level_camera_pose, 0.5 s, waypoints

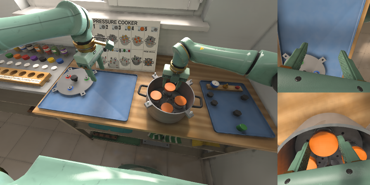R 167 449 365, -2 100 -1, 97 2 -26, 57. L -182 341 356, 1 100 1, -26 1 -96, 66. Base. Head 8 54. Camera 1316, 0 81 59, 100 0 0
R542612341498600499597502474057 L454585339501600501474501404066 B500500500 E500500

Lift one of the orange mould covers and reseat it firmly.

R542616341498600500597502474047
